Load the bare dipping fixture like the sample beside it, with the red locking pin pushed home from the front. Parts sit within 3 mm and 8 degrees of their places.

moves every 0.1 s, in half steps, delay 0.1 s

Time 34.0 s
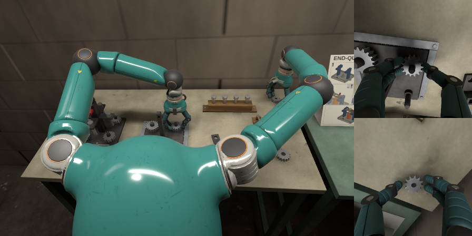C544 R604677458499600502455498589047t500468646i512531647m488532647e593608383 L486672415499600500600501497036t500526645i512473646m488474647e415593419

Rm500495500 Lt500494499i500505499m500505499
Ri500494500m500495500 L499500502t500501500i500499500m500499500
Rt500505500i500494500m500495500 Lt500502500i500498500m500498500
Rt500505500i500494500m500495500 Lt500503500i500497500m500497500
Rt500505500i500494500m500495500 Lt500504500i500496500m500496500
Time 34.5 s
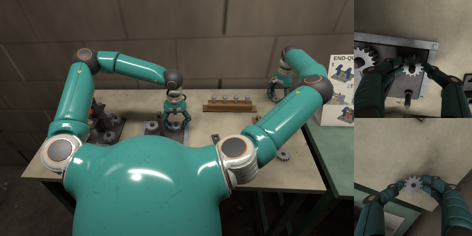C544 R604677458499600502455498589036t500473645i512525647m488527647e593608383 L486672415499600500600501497040t500529645i512471647m488472647e415593419

Rt500499500i500499499m500498500 L500496500t500504500m500495500
Rt500509497i500492497m500494498 L500478500m500497500
Rt500518494i500486495m500487496 L496460503500502500500
Rt500525490i500481494m500482494 L472454515500506500500
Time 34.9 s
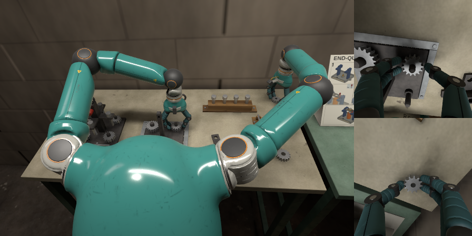C544 R604677458499600502455498589032t500474646i512523647m488524647e593608383 L486671416499600500600501497047t500533645i512468647m488468647e414592419

R500500500 L446456529498510499500
Ri500481493m500482494 L429458541498514499500e421486488
L420462545500516500500e419490484
Ri500480493 L416466548500520500500e419496482
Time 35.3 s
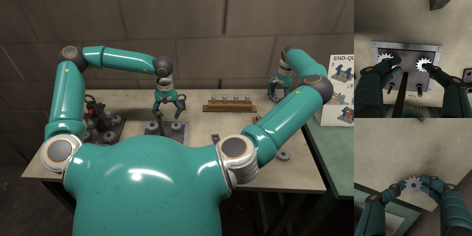C544 R604677458499600502455498589029t500477645i512522647m488523646e593609383 L476661421499600499600500490048t500533645i512468647m488468647e403589417

R500496500 L416468548500522500500
R500478500 L416468548500522500500
R498456499 L416470548499522502500
R496428496500502500500 L416468548500524500500
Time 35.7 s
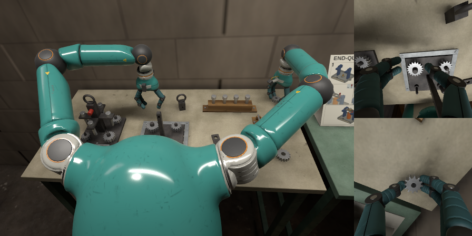C544 R604675458499600502455498589029t500477645i512522647m488523646e593608383 L458654432500600500597500475048t500533645i512468647m488468647e386589412

R486414488e500464487 L418468549500524500500
R463424471500502500500e511458465 L415470549500524500500e453502474
R439444452500504500500 L415470549500524500500e459500475
R426464441 L416470548500524500500e464502478
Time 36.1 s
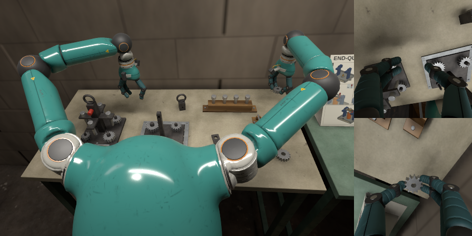C544 R600660455499600502456498590029t500477645i512522647m488523646e594601379 L439647443500600500591500459048t500533645i512468647m488468647e374590407

R420476436497502501500 L416472548500522500500
R418480435497502501500 L417472550500522500500
R417482437499504502500 L417474550500520500500
R417482437 L419480547502516501500
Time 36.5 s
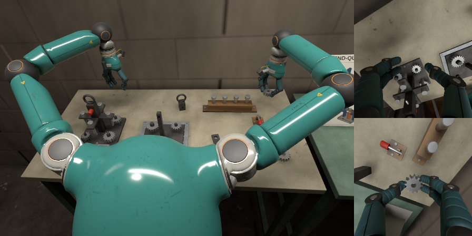C544 R584653441500600502458498591029t500477645i512522647m488523646e599597367 L421641453500600500583500444048t500533645i512468647m488468647e366592403

R417480437499504502500 L429488541502512501500
R417480437 L453504528500508500500
R417482437499504502500 L480520513
R420482436 L496518504
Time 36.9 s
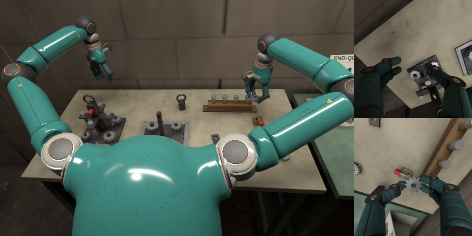C544 R566649427500600502460498592029t500477645i512522647m488523646e601596360 L406639462500600500577500437048t500533645i512468647m488468647e364594402

R417480437497502501500 L500508500502500501500
R417480439497504501500e491480505
R414480439 L500500500e501496498
R409480448499504502500 Le503492499
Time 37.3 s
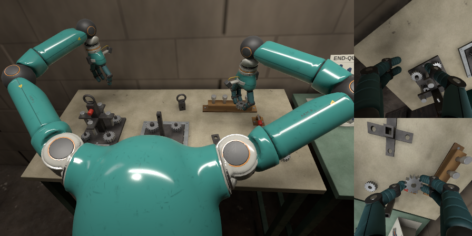C544 R548645414500600502463498593029t500477645i512522647m488523646e601594360 L405641462500600500577500436048t500533645i512468647m488468647e363595402

R407480458
R403482470499502502500
R397482478499504502500
R395480482
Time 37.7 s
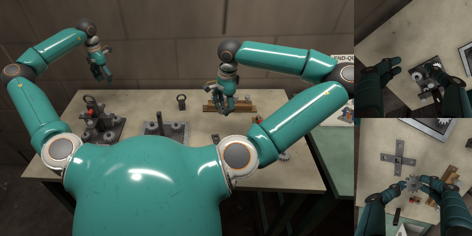C544 R529641404500600502465498594029t500477645i512522647m488523646e594587368 L405641462500600500577500436048t500533645i512468647m488468647e363594401

R397480482499504502500
R399480483
R400480482499504502500
R398480481
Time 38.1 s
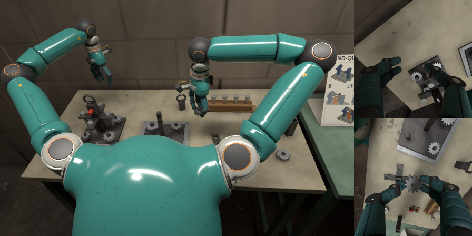C544 R506637400500600502467498595029t500477645i512522647m488523646e579578381 L405641462500600500577500436048t500533645i512468647m488468647e363594401

R398480481500504500500e408482555
R398480481e406488550
R399482483499502502500e404484537
R399480483501502503500e404490533
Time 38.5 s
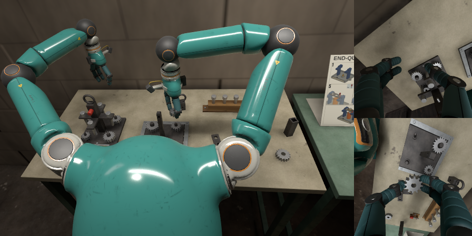C544 R484633396500600501470499595029t500477645i512522647m488523646e559572393 L405641462500600500577500436048t500533645i512468647m488468647e363594401

R400484482502504501500e401496529
R410512482500504500500e407500521
R424540487e421504515
R454572493499502502500e450520520
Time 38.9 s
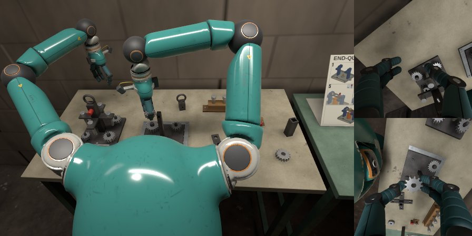C544 R463631392500600502472499596029t500477645i512522647m488523646e537571398 L405641462500600500577500436048t500533645i512468647m488468647e363594401

R484594496e477532524
R500600500501502503500
R502594501502502501500
R502572501500502500500
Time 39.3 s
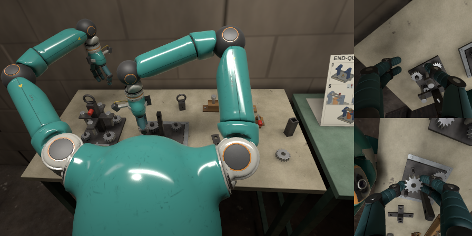C544 R457649391500600501474498596029t500477645i512522647m488523646e529577403 L405641462500600500577500436048t500533645i512468647m488468647e363594401

R500548500
R500524500
hold
hold
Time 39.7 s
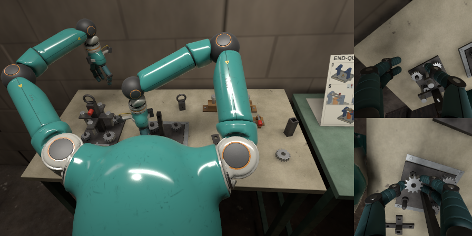C544 R457661391500600501475499597029t500477645i512522647m488523646e527582406 L405641462500600500577500436048t500533645i512468647m488468647e363594401

hold
R502506501
R503514499503502499500
R503518499
R500516500
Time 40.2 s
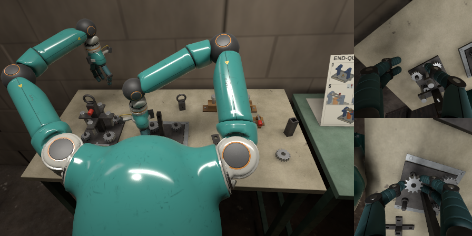C544 R457663391500600502475498597029t500477645i512522647m488523646e527582407 L405641462500600500577500436048t500533645i512468647m488468647e363594401

R498518499
R498520499e493502501
R500522500
R502524501
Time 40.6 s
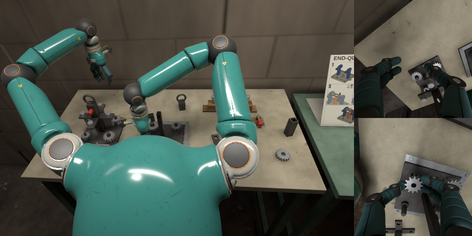C544 R457667391500600503475498597029t500477645i512522647m488523646e526583407 L405641462500600500577500436048t500533645i512468647m488468647e363594401

R500522500
R500518500
R500510500
hold
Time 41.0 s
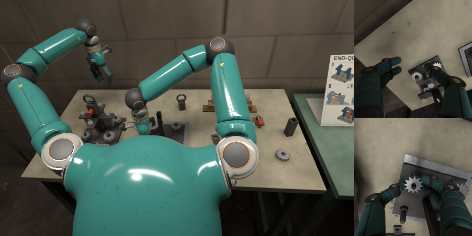C544 R457671391500600503475498597029t500477645i512522647m488523646e524586408 L405641462500600500577500436048t500533645i512468647m488468647e363594401

hold
Rt500512496i500490497m500490497
R500500500t500501500i500499500m500499500
Rt500498500i500501500m500501500
Rt500498500i500503500m500503500
R500500500t500497500i500504500m500504500
R500496500t500492500i500509500m500508500
R500478500t500487500i500514500m500512500
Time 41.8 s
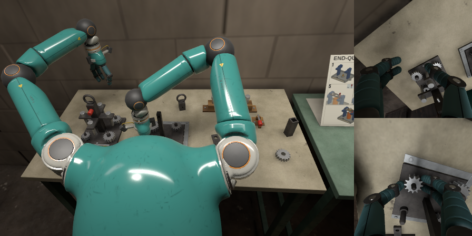C544 R457672391500600503475497597035t500473645i512525647m488526647e524586408 L405641462500600500577500436048t500533645i512468647m488468647e363594401

R500454500t500489500i500511500
R500430500
R500412500
R500400500e519452471
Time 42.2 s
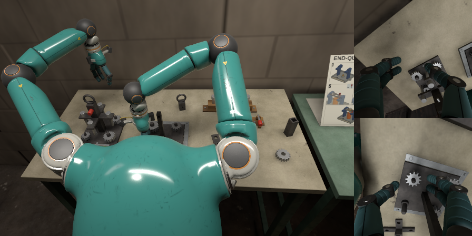C544 R457662391500600503475497597058t500462645i512537647m488537647e527582406 L405641462500600500577500436048t500533645i512468647m488468647e363594401

R500394500
R503392499
R509400500e517480484
R539424506e543498494
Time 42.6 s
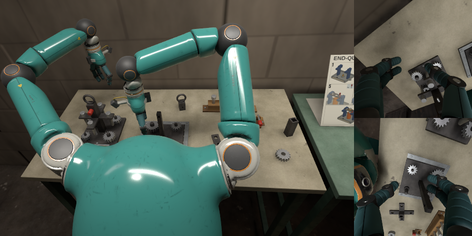C544 R457640391500600503475497597060t500461645i512538647m488538647e531572400 L405641462500600500577500436048t500533645i512468647m488468647e363594401

R572456513
R592492517
R601516517
R603526518
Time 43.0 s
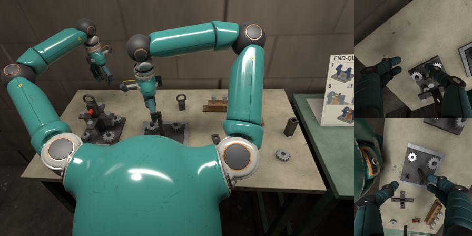C544 R471629393500600503475497597060t500461645i512538647m488538647e545573399 L405641462500600500577500436048t500533645i512468647m488468647e363594401

R601528517 L500500500
R601528517
R603526518e598534455
R603526518e595532444
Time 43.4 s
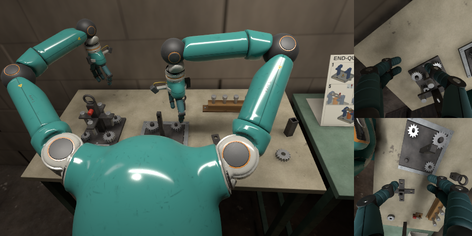C544 R493635397499600503475497597060t500461645i512538647m488538647e568581394 L405641462500600500577500436048t500533645i512468647m488468647e363594401

R602528515
R603528513
R602526510498500499500
R603524504
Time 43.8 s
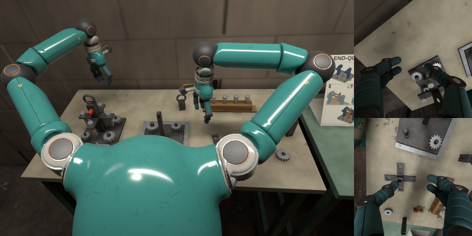C544 R515641400499600502475498597060t500461645i512538647m488538647e588589381 L405641462500600500577500436048t500533645i512468647m488468647e363594401

R603526495
R604526489
R603526486
R601526485
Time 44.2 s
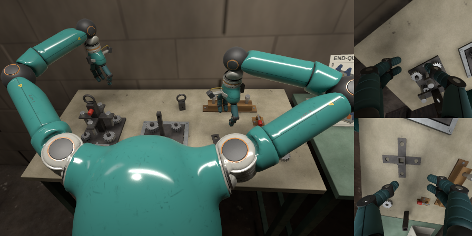C544 R537647400499600502475498597060t500461645i512538647m488538647e602597360 L405641462500600500577500436048t500533645i512468647m488468647e363594401

R601526485
R603526486
R603526486e504514411
R604526484e499516421
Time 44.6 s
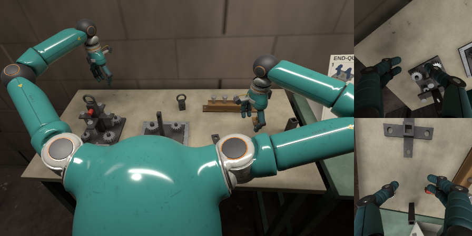C544 R560652397499600502475498597060t500461645i512538647m488538647e606600337 L405641462500600500577500436048t500533645i512468647m488468647e363594401

R601526485e496514431
R594532486
R581536489
R551538492499500497500
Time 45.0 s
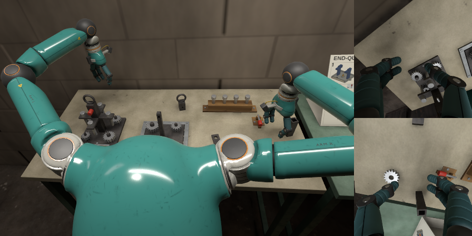C544 R581659393499600502475498597060t500461645i512538647m488538647e606603322 L405641462500600500577500436048t500533645i512468647m488468647e363594401

R520536496
R502524501
hold
R500500500
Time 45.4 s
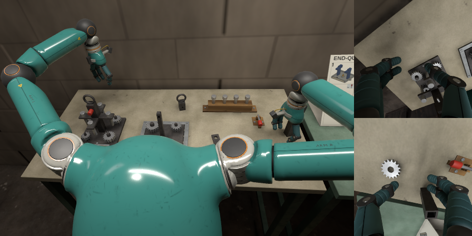C544 R588666392499600501475499597060t500461645i512538647m488538647e605603319 L405641462500600500577500436048t500533645i512468647m488468647e363594401

hold
B499500500
B490500500
B476501500
B465501500
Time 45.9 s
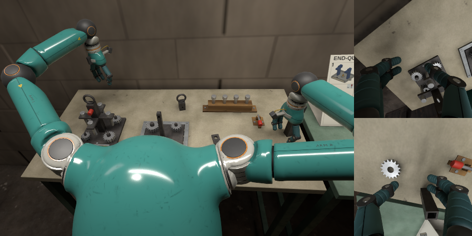C544 R588666392500600501475499597060t500461645i512538647m488538647e605603317 L405641462500600500577500436048t500533645i512468647m488468647e363594400

B464501500
B473500500
hold
hold
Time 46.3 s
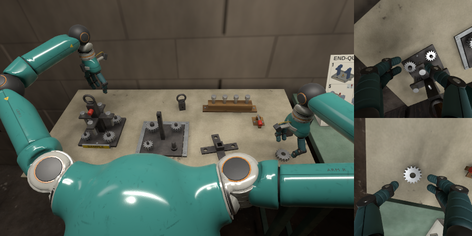C544 R587665376500600502475498597060t500461645i512538647m488538647e604603303 L404640446500600501577500436048t500533645i512468647m488468647e362594386

hold
hold
hold
hold
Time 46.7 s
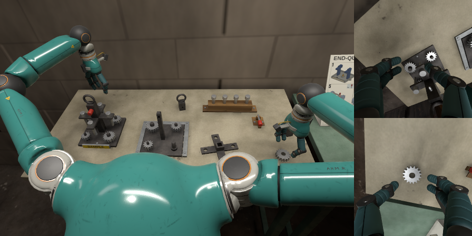C544 R587666378500600501475499597060t500461645i512538647m488538647e604603304 L404641448500600500577500436048t500533645i512468647m488468647e362594386

hold
R497516501
R495532497
R496542498
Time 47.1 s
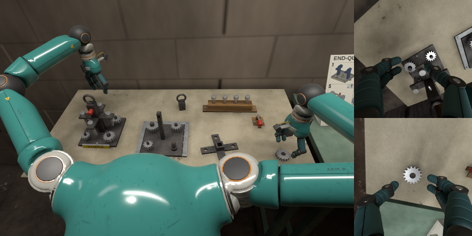C544 R587667377500600501475499597060t500461645i512538647m488538647e604602304 L404641447500600500577500436048t500533645i512468647m488468647e362594386

R498544499
R498536499
R500524500
R500512500
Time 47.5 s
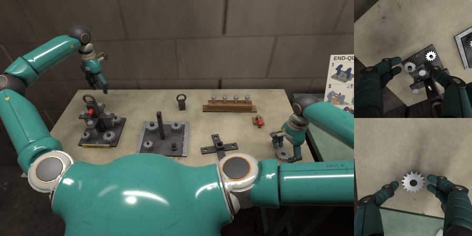C544 R586676377500600501475499597060t500461645i512538647m488538647e604602305 L404641447500600500577500436048t500533645i512468647m488468647e362594386

hold
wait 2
Rt500505500i500495500m500495500
hold
Rt500505500i500495500m500495500
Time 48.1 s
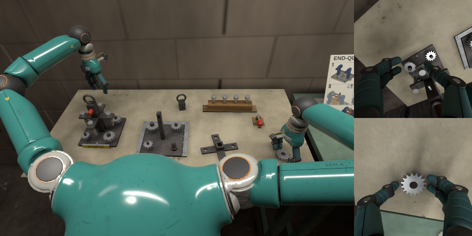C544 R586677377500600501475499597056t500463645i512536647m488536647e604602305 L404641447500600500577500436048t500533645i512468647m488468647e362594386

Rt500505500i500495500m500495500
Rt500505500i500494500m500495500
Rt500505500m500495500
Rt500501500i500498500m500499500
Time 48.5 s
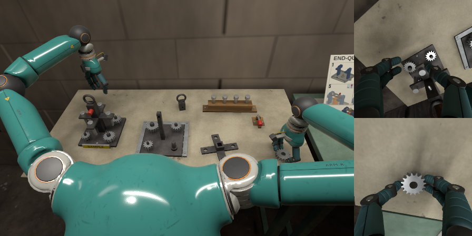C544 R586677377500600501475499597045t500468645i512530647m488531647e604602305 L404641447500600500577500436048t500533645i512468647m488468647e362594386

Rt500508498i500493498m500494498
Rt500517495i500486496m500487496
Rt500525492i500481494m500481495
R496490500t500524492i500482495
R489472504t500524492i500481495m500482495
R467460513500502500500
R436460522500506500500
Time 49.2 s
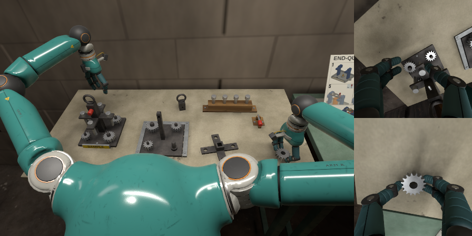C544 R585675377500600501475499597042t500470645i512529646m488529646e604602305 L404641447500600500577500436048t500533645i512468647m488468647e362594386

R412466528500508500500
R404474531500508500500
R402482532500508500500
R400486531499508502500
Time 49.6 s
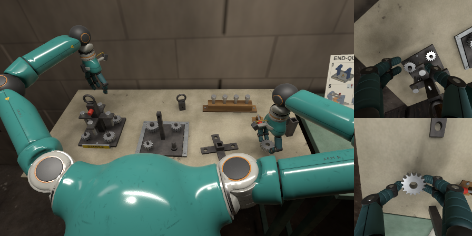C544 R568667383500600501480499598042t500470645i512529646m488529646e605601317 L404641447500600500577500436048t500533645i512468647m488468647e362594386

R399486528499510502500
R396486525501510503500e480496604
R396486520502510501500e468488605
R396486516500510500500e462486604
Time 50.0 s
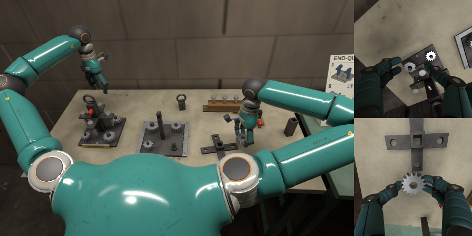C544 R546665389500600501487499599042t500470645i512529646m488529646e603601339 L404641447500600500577500436048t500533645i512468647m488468647e362594386

R396488511499510502500e452486601
R395488508499512502500e445486598
R395486504502510501500e434482592
R395486499502510501500e426482586
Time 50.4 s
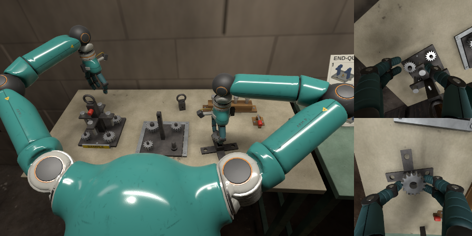C544 R524662391500600501495499600042t500470645i512529646m488529646e593598362 L404641447500600500577500436048t500533645i512468647m488468647e362593386

R395488495499510502500e421482579
R396488493499510502500e413482573
R399490492499508502500e411482563
R401494493499506502500e408486555
